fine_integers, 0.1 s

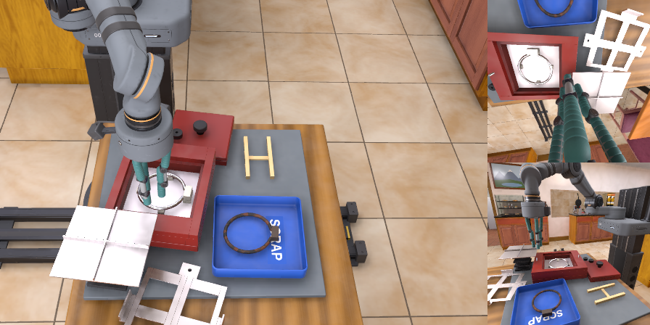R 621 133 1024, 0 0 -100, 81 59 0, 23. Base. Camera 1354 245 1895, -68 6 -73, 4 100 5
62148,13252,102437,-14234,-28003,7,2321,0,0,0

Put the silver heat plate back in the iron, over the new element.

64065,12063,102837,-16432,-26874,-13,2324,-1,-22,0
